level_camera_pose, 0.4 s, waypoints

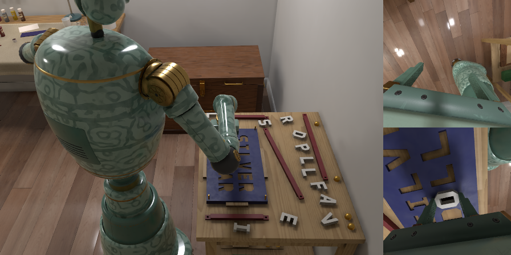R 91 1021 1065, 0 100 0, -100 0 4, 53. L -456 982 1428, 0 100 0, 84 0 -54, 110. Base. Camera 1055, -3 65 76, 100 5 0
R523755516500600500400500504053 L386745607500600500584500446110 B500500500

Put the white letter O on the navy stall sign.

R523756516500600500400500504063
